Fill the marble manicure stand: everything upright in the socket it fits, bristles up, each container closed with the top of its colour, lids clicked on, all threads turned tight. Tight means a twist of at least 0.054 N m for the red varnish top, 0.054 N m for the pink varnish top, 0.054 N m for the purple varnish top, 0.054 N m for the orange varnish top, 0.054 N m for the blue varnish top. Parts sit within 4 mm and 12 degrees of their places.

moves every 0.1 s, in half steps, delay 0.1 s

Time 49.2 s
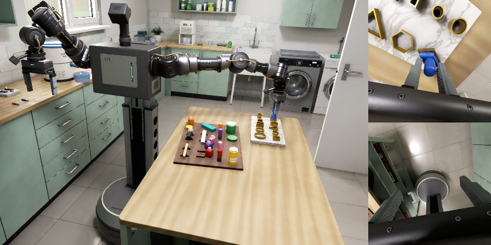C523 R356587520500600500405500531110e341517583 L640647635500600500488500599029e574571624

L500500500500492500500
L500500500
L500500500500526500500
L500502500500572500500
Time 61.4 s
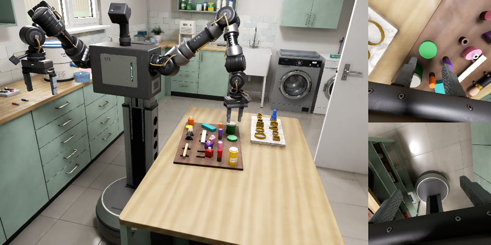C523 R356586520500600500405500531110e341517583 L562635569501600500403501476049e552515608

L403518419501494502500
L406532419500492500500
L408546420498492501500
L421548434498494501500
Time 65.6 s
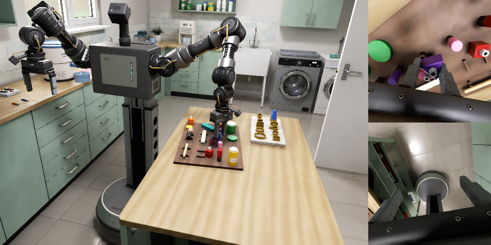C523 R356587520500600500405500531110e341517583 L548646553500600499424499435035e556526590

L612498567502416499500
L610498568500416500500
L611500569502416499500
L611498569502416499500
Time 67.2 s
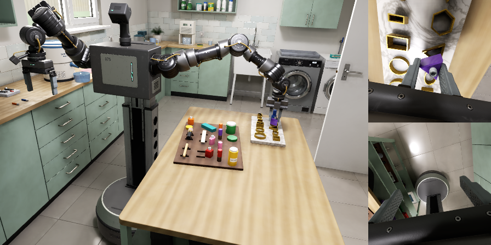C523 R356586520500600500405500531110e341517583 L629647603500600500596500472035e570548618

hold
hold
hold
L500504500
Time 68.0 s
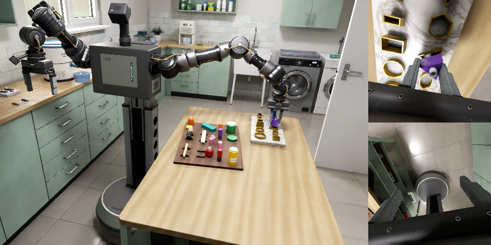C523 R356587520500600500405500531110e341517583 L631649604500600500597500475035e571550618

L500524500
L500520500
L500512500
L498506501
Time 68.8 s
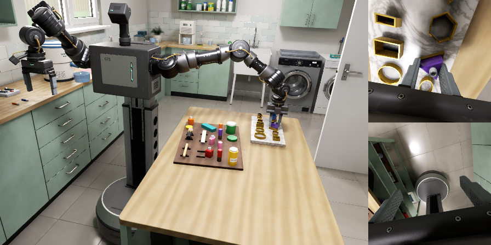C523 R356587520500600500405500531110e341517583 L630654604500600501597500475035e572554617

hold
hold
L500500500
L500498500
L500488500
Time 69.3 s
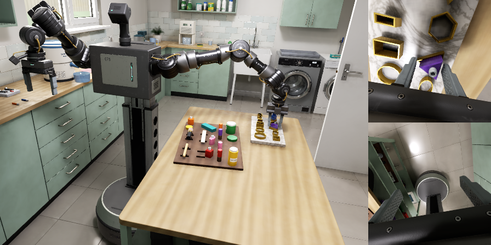C523 R356587520500600500405500531110e341517583 L630654604500600501597500475048e572554617

L498476501
L493458499
L484446495
L458444486500496500500
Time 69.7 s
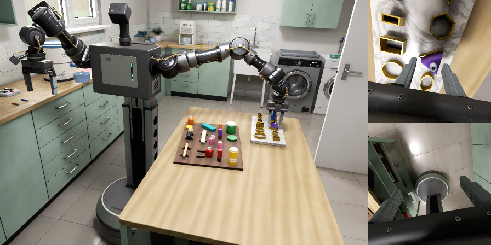C523 R356587520500600500405500531110e341517583 L630649603500600501597500475048e571551617

L429454475498492501484
L406470465498488501500
L394484460498486501500
L386496458501486502500e477458529
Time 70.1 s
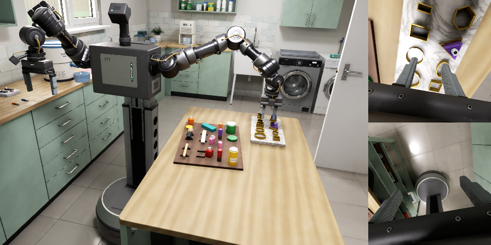C523 R356587520500600500405500531110e341517583 L616641598501600500598500481039e566539623

L383500457501486502500
L383502457501486502500
L385500456498486501500
L385500456498486501500
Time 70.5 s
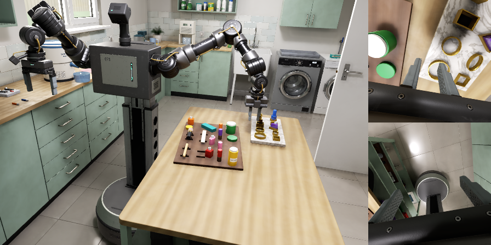C523 R356587520500600500405500531110e341517583 L593641590501600501600499490032e562532628

L384500459498486501500
L383500457499486503500
L386502458499486503500
L387506457501486502500
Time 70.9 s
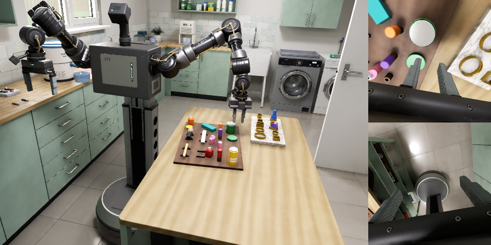C523 R356586520500600500405500531110e341517583 L570641581501600500600499500032e561530628

L394512460501486502500
L417514470499490503500
L443514479498492501500
L472510490
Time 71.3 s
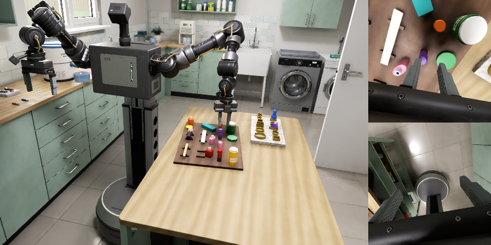C523 R356587520500600500405500531110e341517583 L552643574500600500600500508032e563532620

hold
hold
hold
L500504500
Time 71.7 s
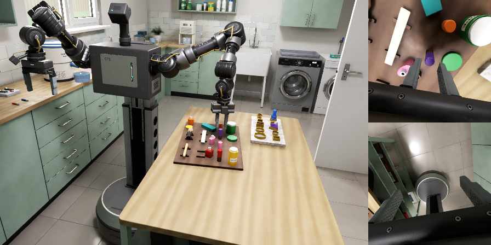C523 R356587520500600500405500531110e341517583 L550644573500600500600500509032e564533618

L500512500
L500524500
L502534499
L500536500
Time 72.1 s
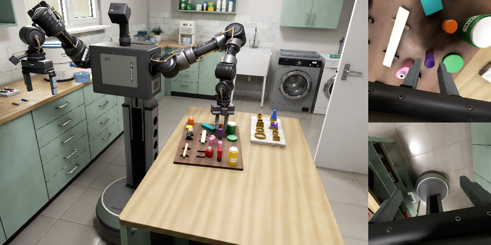C523 R356587520500600500405500531110e341517583 L550647573500600500600500509032e565535617

L500532500
L498522501
L500512500500500500500
hold
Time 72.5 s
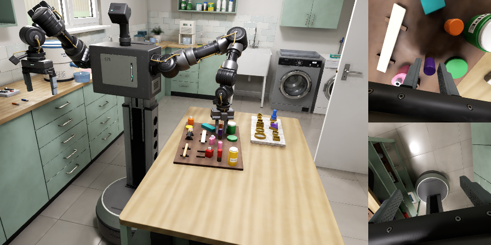C523 R356587520500600500405500531110e341517583 L550653573500600500600500509032e567539614

hold
hold
L500500500500500500468
hold
hold
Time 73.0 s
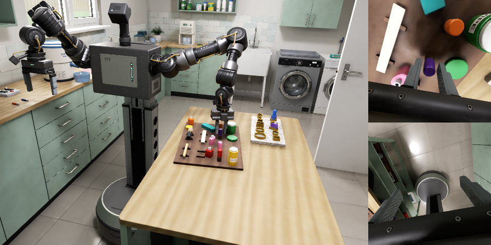C523 R356587520500600500405500531110e341517583 L550653573500600500600500509023e567539613

hold
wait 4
L498488501
L498472501
L500448500
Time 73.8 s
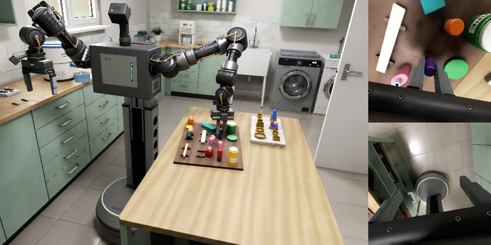C523 R356587520500600500405500531110e341517583 L550653573500600500600500509019e567539614

L505430502
L524428510500494500500
L546440518500488500500
L580464529500480500500
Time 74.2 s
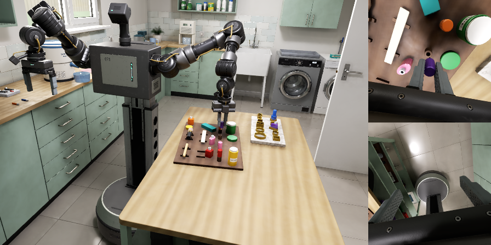C523 R356587520500600500405500531110e341517583 L551641574500600500599500511019e563531620

L607486537500474500500
L622498543500470500500
L622500545500470500500
L621500546502470499500
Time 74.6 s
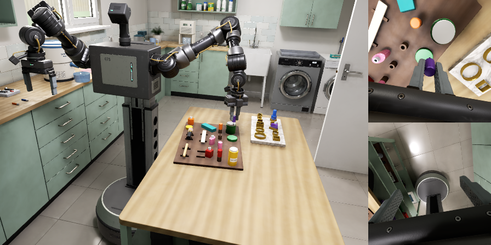C523 R356587520500600500405500531110e341517583 L567636579499600500597501524019e560528629

L621500546502470499500
L620500544501470497500
L622500545499470498500
L622500545499472498500
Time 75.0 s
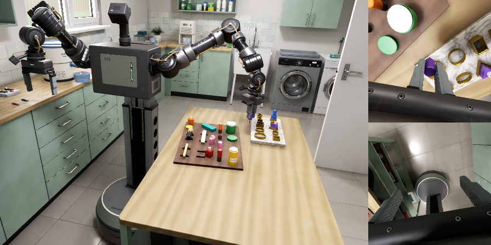C523 R356587520500600500405500531110e341517583 L594636589499600500589501546019e561531630

L622500543502472499500
L619500542502470499500
L613500541501472497500
L592500534501478497500
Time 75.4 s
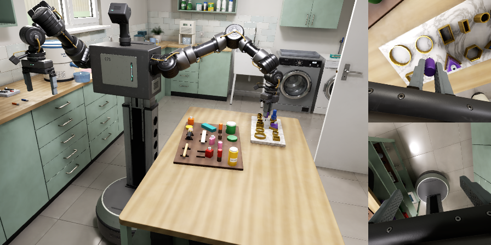C523 R356586520500600500405500531110e341517583 L618636598499600500578501562019e566538625

L564502524501484497500
L532502512
L511500503
hold
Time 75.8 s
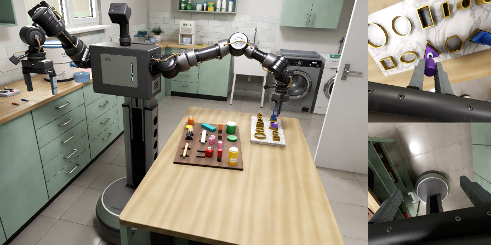C523 R356586520500600500405500531110e341517583 L632636603500600500570500571019e569546618

hold
hold
L500504500
L500508500
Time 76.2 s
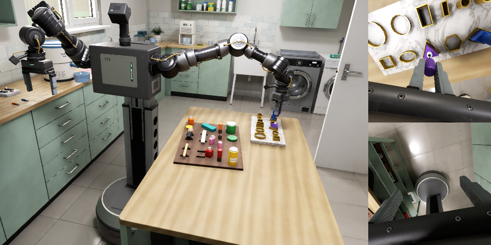C523 R356587520500600500405500531110e341517583 L632636603500600500570500571019e569546618

L499514498
L499518498
L500524500
L500528500
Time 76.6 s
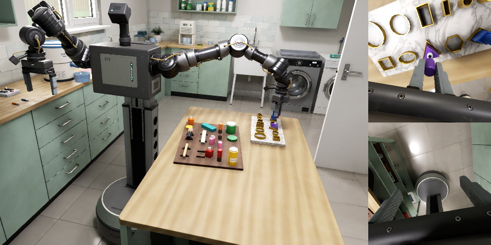C523 R356587520500600500405500531110e341517583 L632639603500600500570500571019e570548618

L500532500
L498530501
L498522501
L498512501500508500500
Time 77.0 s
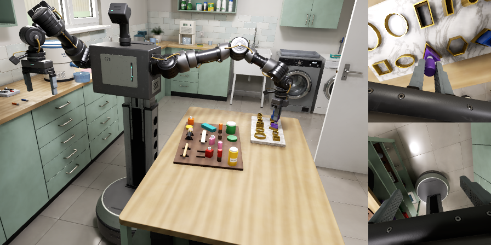C523 R356587520500600500405500531110e341517583 L632645603500600500571500571019e571552618

L500504500500546500500
L500502500500588500500
L500502500500616500500
L500502500500620500500
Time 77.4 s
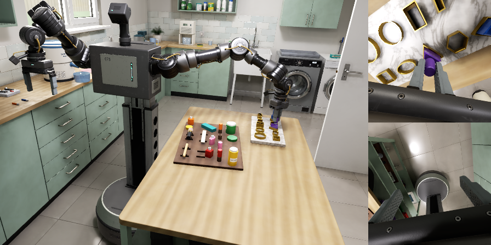C523 R356586520500600500405500531110e341517583 L632646603500600500583500556019e571551617

L500502500500622500500
L500502500500620500500
L498500501500620500500
L500502500500622500500
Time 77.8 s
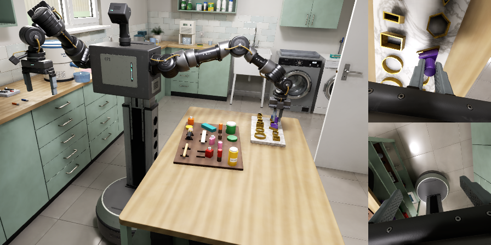C523 R356587520500600500405500531110e341517583 L632646603500600500595500468019e570548614

L500502500500622500500
L500500500500620500500
L500502500500620500500
L500502500500620500500
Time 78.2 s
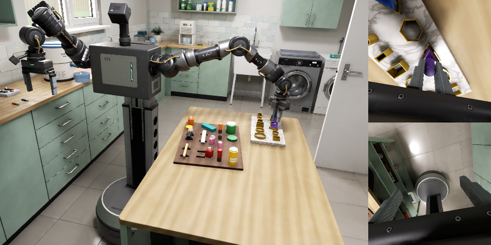C523 R356587520500600500405500531110e341517583 L632646603500600500541500409019e569546609

L500500500500622500500
L500500500500620500500
L500502500500620500500e501514472
L500502500500620500500
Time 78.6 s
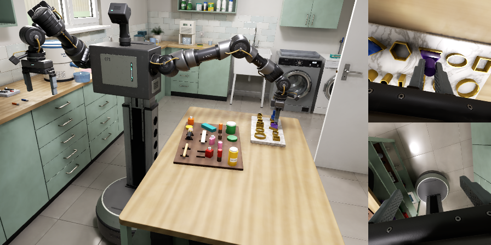C523 R356587520500600500405500531110e341517583 L632647603500600501460501408019e569546604

L500502500500622500500
L500502500500622500500
L500502500498622501500
L500500500500616500500
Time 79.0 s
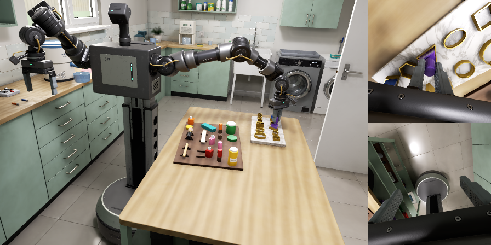C523 R356587520500600500405500531110e341517583 L632647603501600500406501467019e569550600

L500500500500598500500
L500500500500572500500e502506499
L499500498500540500500
hold
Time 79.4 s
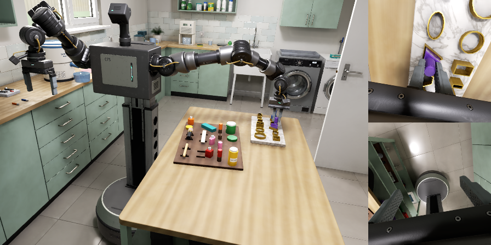C523 R356587520500600500405500531110e341517583 L632647603500600500406500534019e570553598

hold
hold
L500500500498536501507e501500506
L500500500498572501500e501500506
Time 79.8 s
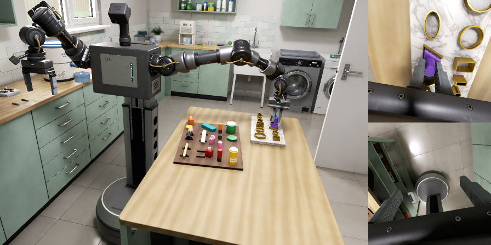C523 R356587520500600500405500531110e341517583 L632647603501600500408500540019e570553597

L500500500500592500500e502502504
L500500500500594500500e500502500
L500500500500596500500e500502500
L500500500500592500500e500500500
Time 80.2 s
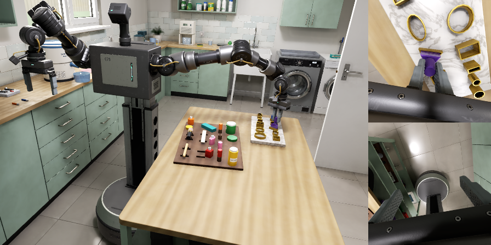C523 R356587520500600500405500531110e341517583 L632647603500600500442500582019e570553598

L500500500500576500500
L500500500500558500510
L500500500500532500509
hold
